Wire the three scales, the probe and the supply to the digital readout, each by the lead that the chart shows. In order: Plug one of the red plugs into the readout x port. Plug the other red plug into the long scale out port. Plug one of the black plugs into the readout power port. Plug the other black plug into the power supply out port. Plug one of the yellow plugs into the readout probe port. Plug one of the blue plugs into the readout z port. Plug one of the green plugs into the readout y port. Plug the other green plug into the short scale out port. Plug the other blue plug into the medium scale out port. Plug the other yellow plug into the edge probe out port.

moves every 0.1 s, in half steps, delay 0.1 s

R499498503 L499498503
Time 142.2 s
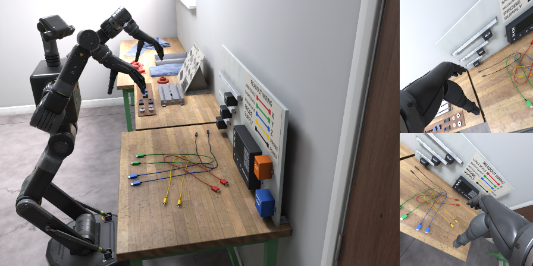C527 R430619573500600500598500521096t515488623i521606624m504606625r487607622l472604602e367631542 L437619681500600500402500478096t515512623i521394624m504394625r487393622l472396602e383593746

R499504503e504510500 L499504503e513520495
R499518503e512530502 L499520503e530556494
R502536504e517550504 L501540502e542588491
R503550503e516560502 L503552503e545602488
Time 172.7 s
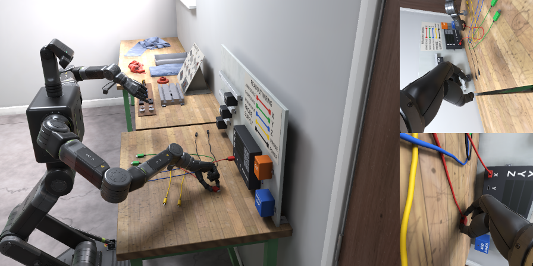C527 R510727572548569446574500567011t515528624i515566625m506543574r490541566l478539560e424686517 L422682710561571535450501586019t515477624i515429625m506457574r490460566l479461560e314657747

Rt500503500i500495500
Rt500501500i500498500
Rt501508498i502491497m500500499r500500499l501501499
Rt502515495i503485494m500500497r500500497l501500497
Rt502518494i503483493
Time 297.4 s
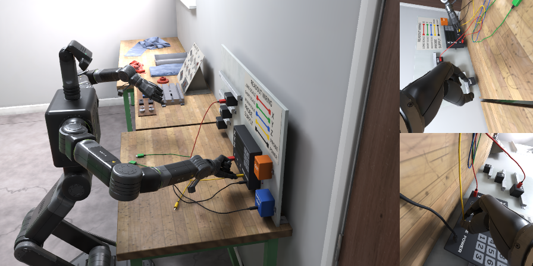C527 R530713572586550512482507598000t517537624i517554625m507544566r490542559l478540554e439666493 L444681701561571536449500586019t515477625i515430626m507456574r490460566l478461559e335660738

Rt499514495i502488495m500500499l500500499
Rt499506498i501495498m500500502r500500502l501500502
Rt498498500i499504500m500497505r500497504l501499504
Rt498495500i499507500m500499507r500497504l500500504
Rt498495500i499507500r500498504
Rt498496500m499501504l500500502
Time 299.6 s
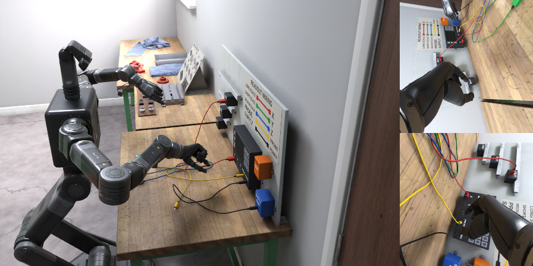C527 R501703573576562479527500596020t515522624i515571625m506543575r490540566l478539560e432665487 L444681701561571536449500586019t515477625i515430626m507456574r490460566l478461559e335660738

R465500512500540500500
R467502513500540500500e553514556
R468500511500540500500
R468500509498540500500
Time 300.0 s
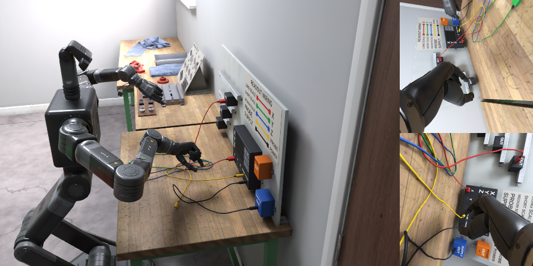C527 R493703575566562457555499583020t515522624i515571625m506543575r490540566l478539560e442669496 L444682702561571536449500586019t515477625i515430626m507456574r490460566l478461559e335660738

R468502509498540502500e552508574
R470502509500540502500
R472500509500540500500
R471504513500534502500e542478574
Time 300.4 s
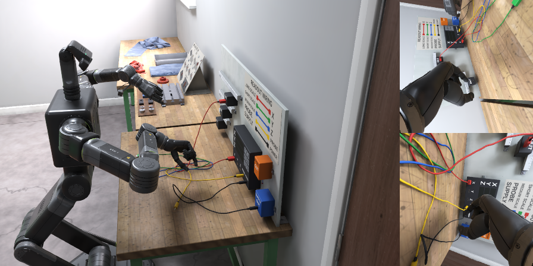C527 R486704576551562441576499565020t515522624i515571625m506543575r490540566l478539560e451671509 L444682702561571536449500586019t515477625i515430626m507456574r490460566l478461559e335660738

R474502512500530502500e544404575
R479498504498530500500e538366574
R477498502498534500500e526368586
R473502503500538502500e515392592 Le500504502
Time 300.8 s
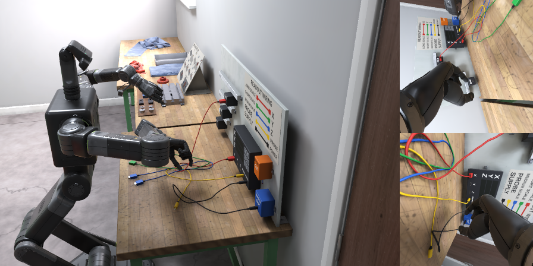C527 R480704578539562432587499549020t515522624i515571625m506543575r490540566l478539560e460657525 L444681702561571536449500586019t515477625i515430626m507456574r490460566l478461559e335660738

R473500505502540500500e505412590
R471502505502540500500e500438581
R471498505502540500500e496452572
R471500505500540502500e495464566
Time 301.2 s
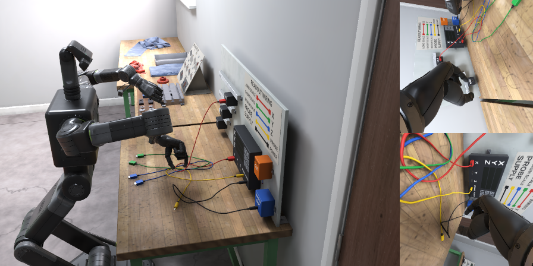C527 R473704579517562423598499521020t515522624i515571625m506543575r490540566l478539560e461638542 L444682702561571536449500586019t515477625i515430626m507456574r490460566l478461559e336661738

R471502505500540502500e494474558
R470502507500538500500e493478554
R470500507502538500500e492482545
R469500505502540500500e494488537
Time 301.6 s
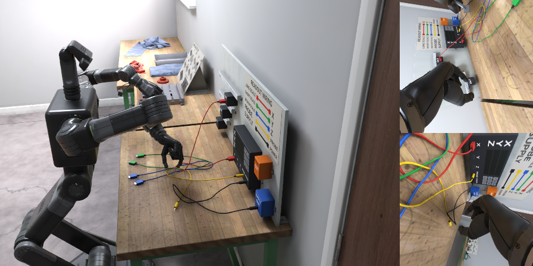C527 R466705581496562421600499494020t515522624i515571625m506543575r490540566l478539560e460632555 L444682702561571536449500586019t515477625i515430626m507456574r490460566l478461559e336660738

R471500503500540502500e494492533
R471502503500538502500e493490531
R471502503500538500500e493492527
R471502503500538500500e497500520
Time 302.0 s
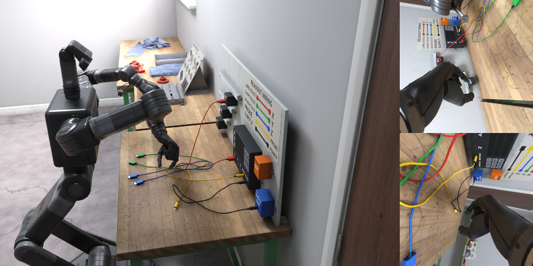C527 R460705582476562425595500469020t515522624i515571625m506543575r490540566l478539560e458630562 L444682702561571536449500586019t515477625i515430626m507456574r490460566l478461559e336660738

R471500503500540500500e500504512
R467502502500540500500e501504508
R463504502500538500500e498500512
R459510503502538502500e493490515
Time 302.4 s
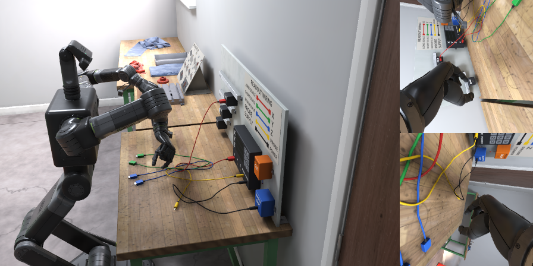C527 R452706583454562436581499441020t515522624i515571625m506543575r490540566l478539560e458630565 L444682702561571536449500586019t515477625i515430626m507456574r490460566l478461559e336660738

R455512504502538502500e495496515
R448514507500540500500e501506508
R446516505500536500500e503512505
R449516503500532500500e504512501
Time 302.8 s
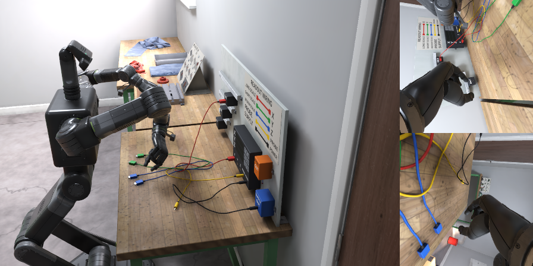C527 R441709585439562451562500422020t515522624i515571625m506543575r490540566l478539560e457630567 L444682702561571536449500586019t515477625i515430626m507456574r490460566l478461559e336660738

R459512503500526500500e507516493
R467510502500520502500e510522488
R482506501502512502500e508518489
hold
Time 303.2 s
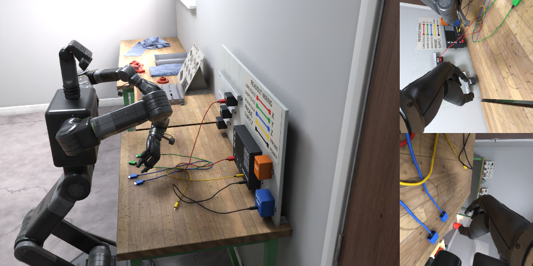C527 R433711586431562462548500412020t515522624i515571625m506543575r490540566l478539560e459633566 L444682702561571536449500586019t515477625i515430626m507456574r490460566l478461559e336660738

R498498500500502500500
hold
hold
hold
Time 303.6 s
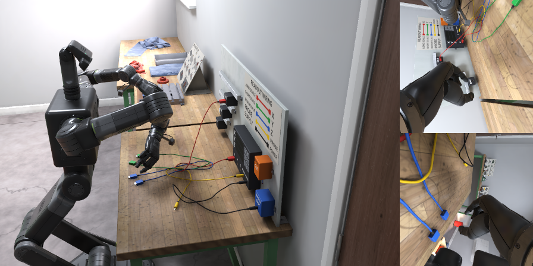C527 R432711587431562463547500412020t515522624i515571625m506543575r490540566l478539560e459634565 L444682702561571536449500586019t515477625i515430626m507456574r490460566l478461559e336660738

hold
R503500496
R501500494
R501500496
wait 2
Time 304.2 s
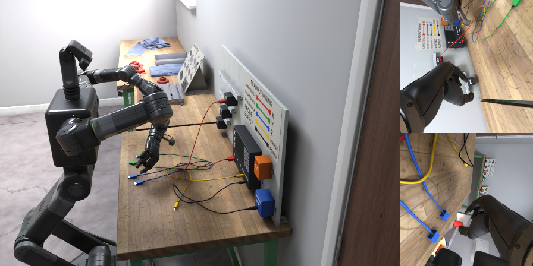C527 R432711586431562463547500412020t515522624i515571625m506543575r490540566l478539560e459634565 L444682702561571536449500586019t515477625i515430626m507456574r490460566l478461559e336660738

R501520496
R499542496502498500500
R499554496
R501554496
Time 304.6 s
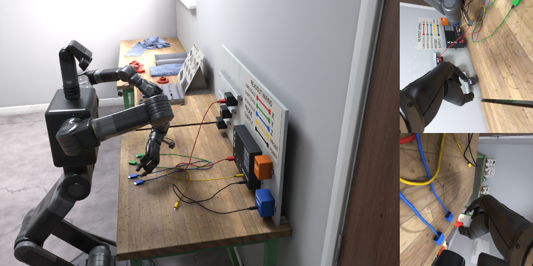C527 R432717586431562463548500412020t515522624i515571625m506543575r490540566l478539560e460637566 L444682702561571536449500586019t515477625i515430626m507456574r490460566l478461559e336660738

R500546498
R500536498
R500524498
R498514498
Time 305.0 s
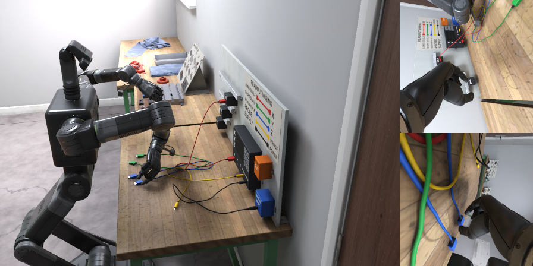C527 R432726586431562463548500412020t515522624i515571625m506543575r490540566l478539560e461644568 L444682702561571536449500586019t515477625i515430626m507456574r490460566l478461559e336660738

R500506498
R500502498
hold
Rt500504500i499498500
Rt500506500i499496500
Ri500496500
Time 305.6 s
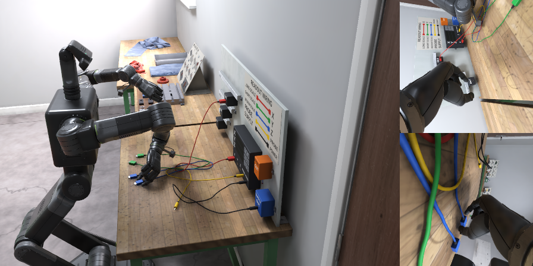C527 R432727586431562463548500412019t515523624i515571625m506543575r490540566l478539560e461645568 L444682702561571536449500586019t515477625i515430626m507456574r490460566l478461559e336660738

Rt500505500i500495500
Rt501505500i501495500
Ri500495500
Rt500505500i500495500
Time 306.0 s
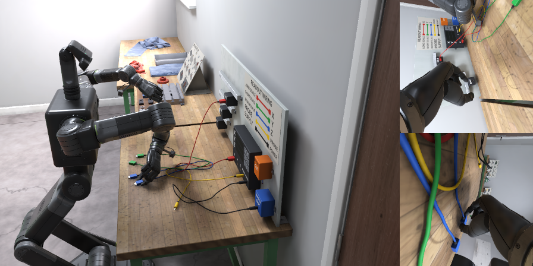C527 R432727586431562463548500412010t514529625i515566626m506543574r490540566l478539560e461645568 L444682702561571536449500586019t515477625i515430626m507456574r490460566l478461559e336660738

Rt500501500i500498500
Rt501508498i501492498m500500499r500500499l501500499
Rt502513496i502487496m500500497r500500497l501500497
Rt501508497i501491497
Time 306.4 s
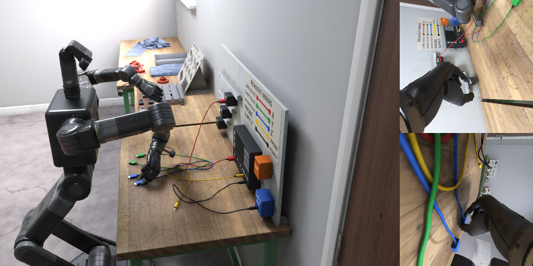C527 R432727586431562463548500412007t515532625i515565626m506543574r490540566l479539559e461645568 L444682702561571536449500586019t515477625i515430626m507456574r490460566l478461559e336660738

Rm500500497r500500497l501500497
Rm500500497r500500497l501500498
Ri501493498m500500497l500500498
Rm500500497r499500497l500500498
hold
R500492498t502511497i502490497m500500497r500500497l500501498
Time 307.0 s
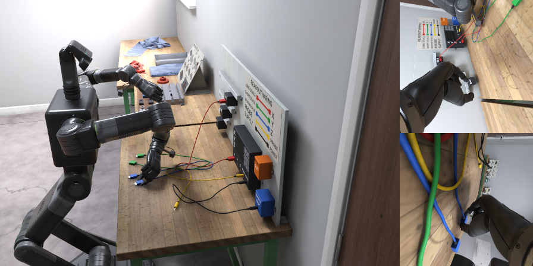C527 R432727586431562463548500412007t515531624i515564625m506543568r490540560l479539554e461645568 L444682702561571536449500586019t515477625i515430626m507456574r490460566l478461559e336660738

R500478498i502489497m500500497l500501498
R504462499500496500500t501512497m500500497r500501498
R509448497500490500500m500501497l500501499
R518448499500482500500
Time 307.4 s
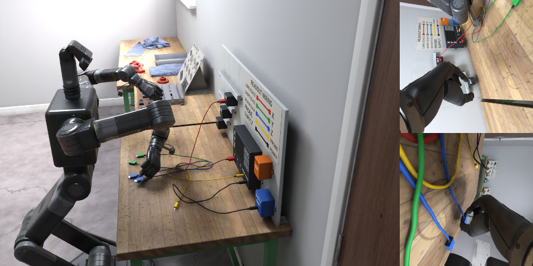C527 R433722586432562461549500413007t515532624i516564625m506543565r490540558l479540552e461642567 L444682702561571536449500586019t515477625i515430626m507456574r490460566l478461559e336660738

R528458501500472500500t501511497i501488497r500501499l500501499
R536470502500464500500
R538482501500460500500
R539488499500460500500m500501500r499501499
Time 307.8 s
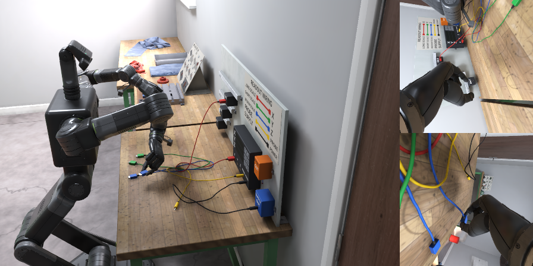C527 R439714586441562448566500425007t515532624i515564626m506544563r490541557l478541551e459636568 L444682702561571536449500586019t515477625i515430626m507456574r490460566l478461559e336660738

R536490500500460500500
R536490500500460500500e497496508
R536490500500460500500
R535492498500460500500
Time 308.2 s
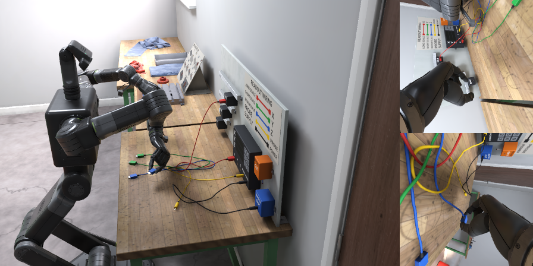C527 R447712586458562434585501447007t515532624i515564626m506545563r490542556l478541551e458634570 L444682702561571536449500586019t515477625i515430626m507456574r490460566l478461559e336660738

R535492498500460498500
R533496498500460498500t501512497i502487496r500501499
R533496498500460500500t501511497i502488496
R531498497500462500500
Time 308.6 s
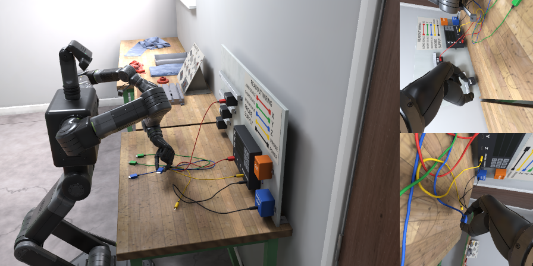C527 R455711585479562424596500473008t515532624i515564625m506545563r490542556l478541551e457631570 L444682702561571536449500586019t515477625i515430626m507456574r490460566l478461559e336660738

R531500497500462500500
R531500497500460500500
R531500497502460500500
R529500495502460498500i502489497
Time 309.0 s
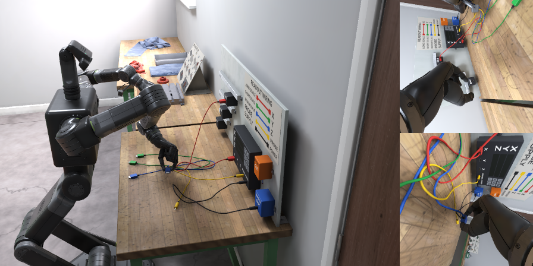C527 R463711585500561421600500500008t515532624i515564625m506545563r490543556l478541551e456628568 L444682702561571536449500586019t515477625i515430626m507456574r490460566l478461559e336660738

R529500495500462498500e503490472
R531500495500462500500e501488470
R531500495500460500500e500488467
R532500493500460500500t501514496i501486496e507502450
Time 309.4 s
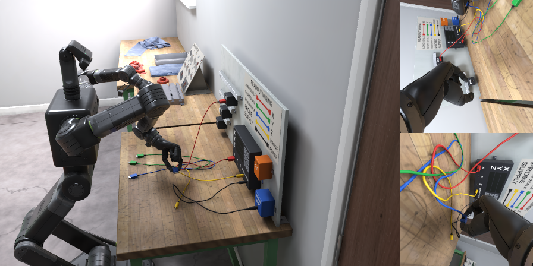C527 R470712585522562424596500528008t515532624i516564625m506545563r490543556l478541551e456626563 L444682702561571536449500586019t515477625i515430626m507456574r490460566l478461559e336660738

R530500493502460500500t502517494i502483494e512520433
R532500493502462500500t502514496i502486496e511518427
R532500493500460500500t502517494i503484494e501504437
R532500493500460500500t502519493i503481493e498510429
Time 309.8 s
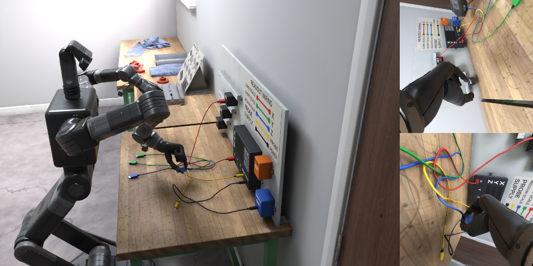C527 R477712584542562434585500553007t515532624i515564625m506545563r490543556l478541551e458627551 L444681702561571536449500586019t515477625i515430626m507456574r490460566l478461559e336660738

R530500493500460500500t502522492i503478492e497520410
R532502491502462500500t503524491i504476491e495534402
R532502491502460498500t503525490i505475490e488538396
R534500492502460498500e478540393
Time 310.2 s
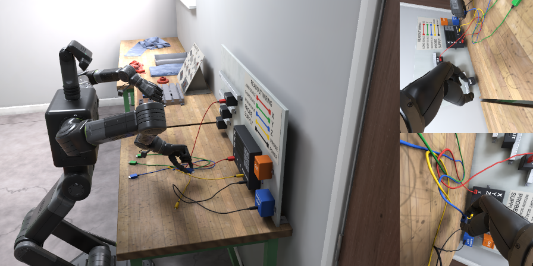C527 R484712584558562447567500574007t515532624i515563625m506545563r490543556l478541551e458631534 L444681702561571536449500586019t515477625i515430626m507456574r490460566l478461559e336660738

R532502491500460500500e470544393
R534498492500460500500t508523491i492477489e461542396
R536498492502460500500t513520492i489477488e455544399
R536500490502460500500t516519492i493475488e452544413
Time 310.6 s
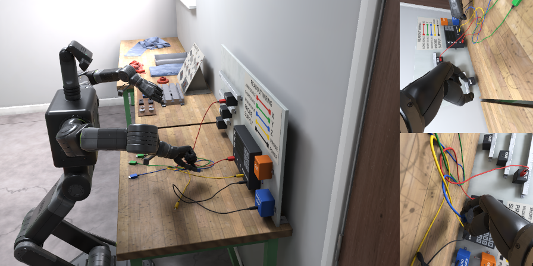C527 R491712583571562466543500590003t507536622i522563625m506545563r490543556l478541551e452639513 L444681702561571536449500586019t515477625i515430626m507456574r490460566l478461559e336661738

R539500488502460500500t515524491i502476490e452538425
R544498489500460500500e458530440
R550498490500460500500t502526490i504477491e465522455 Le498494500
R558500492502460500500t498525490e480506474
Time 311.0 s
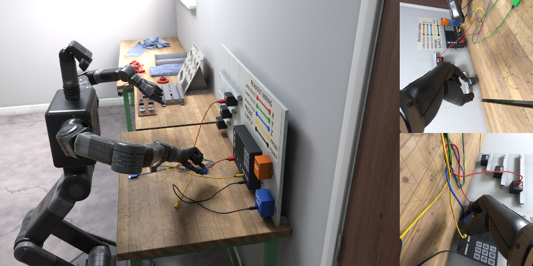C527 R500712582577562486517501599006t523533624i516563625m506545563r490543556l478541551e443647497 L444682702561571536449500586019t515477625i515430626m507456574r490460566l478461559e336661738

R568496492502460500500e493482495
R572498492502462500500t498525490i500475489e511474518
R576498497502468500500
R571504502500478500500t503517494i497480492m500500499
